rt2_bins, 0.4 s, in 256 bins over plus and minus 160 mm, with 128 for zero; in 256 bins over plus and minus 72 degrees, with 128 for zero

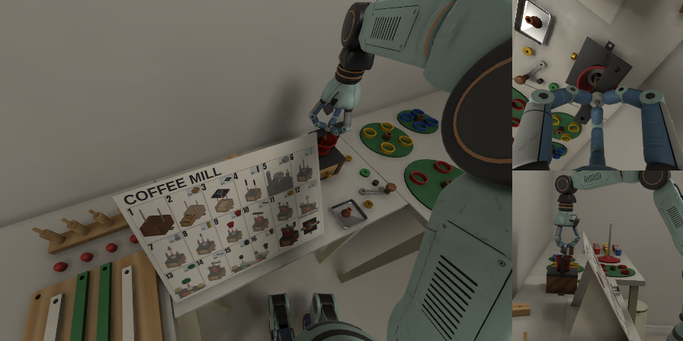R 501 -8 180, 0 1 -100, 91 41 0, 16, tips 0 -17 132, 14 8 132, -13 7 132. Camera 52 209 557, 61 0 -79, -1 -100 0

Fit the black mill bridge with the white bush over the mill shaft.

0 128 128 120 128 128 128 252 128 128 128 128 128 128 128 128 128
